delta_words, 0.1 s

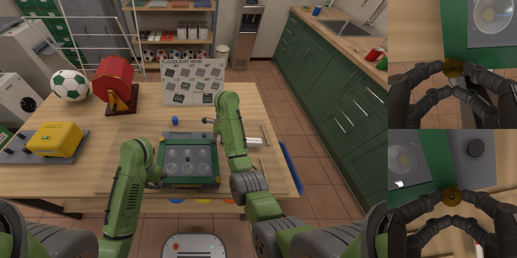R 123 654 450, 0 100 0, 21 0 98, 21, tips 19 -19 146, 18 18 146, -18 5 141, -18 -7 142. L -165 653 230, 0 100 0, 100 0 -8, 22, tips 18 19 147, 18 -19 147, -18 -7 143, -18 7 143. Base. Head 0 52. Camera 777, 0 79 62, 100 0 0

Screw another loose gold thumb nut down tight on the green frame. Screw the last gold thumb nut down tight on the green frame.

R left 1 up 1 near 4 cw 12 close 13t500501500i500497500m500500500r500500500 L left 4 up 1 away 1 cw 12 close 14t500499499i500501500 B500500500
